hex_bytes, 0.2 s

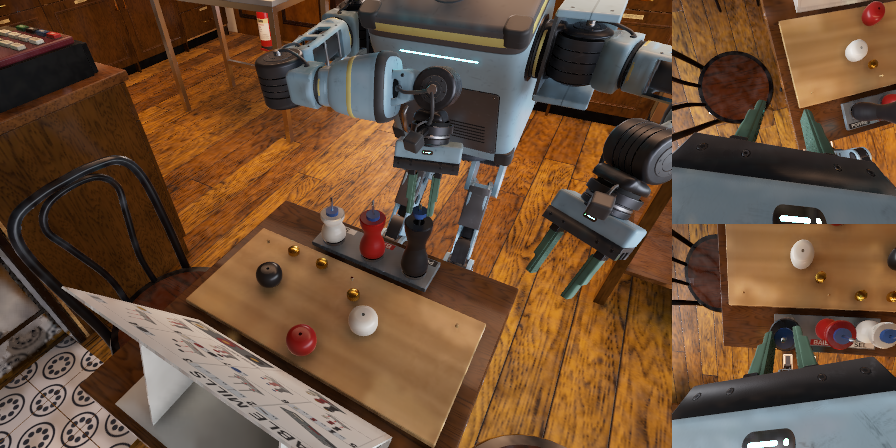R 131 485 583, -10 94 -32, -95 0 30, 26. L 300 484 406, -41 88 -25, -53 0 85, 50. Base. Camera 1430, -3 66 75, 100 5 0

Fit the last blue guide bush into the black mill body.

7C87FD89E800800800FD38008008008008008008B0800800800
